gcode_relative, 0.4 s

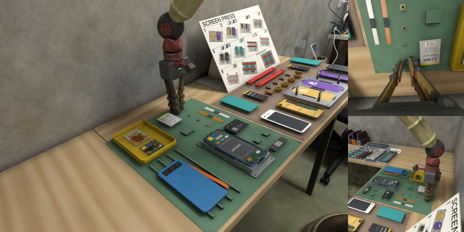R 760 0 20, 0 0 -100, 47 88 0, 18. Camera 479 691 437, 34 -78 -52, -93 -35 -9

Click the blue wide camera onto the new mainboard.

G91 G1 X0.0 Y-0.1 Z-0.2 A0.0 B0.0 C0.0 S9.7
